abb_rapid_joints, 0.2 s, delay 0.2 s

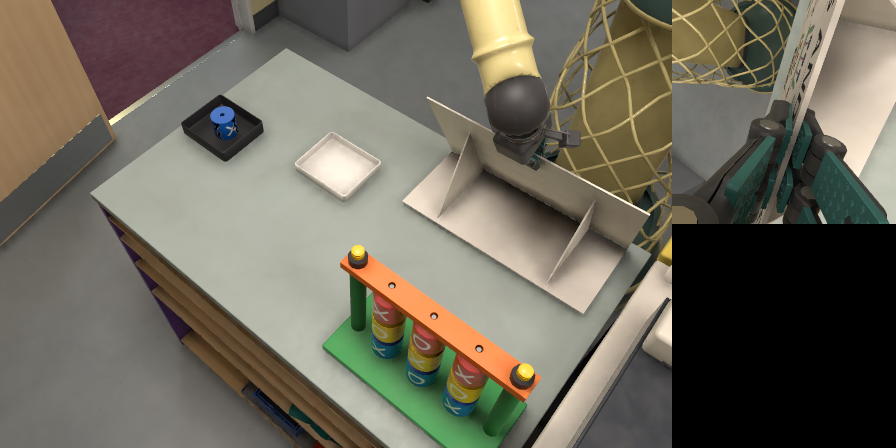R joints 119 27 37 100 -37 -67 -44, 652 -137 252, -48 9 -87, 86 -14 -49, 3. Torso joints 819. Camera 1402 -37 1045, -48 -32 -82, -52 85 -3
MoveAbsJ [118.7,26.6,36.7,99.8,-37.0,-67.3,-44.0], vmax, fine, tool0;
g_MoveTo 2.7;
Set_torso [819.3];

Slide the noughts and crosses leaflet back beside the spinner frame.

MoveAbsJ [116.4,26.1,36.6,90.9,-36.0,-72.3,-49.2], vmax, fine, tool0;
g_MoveTo 0.1;
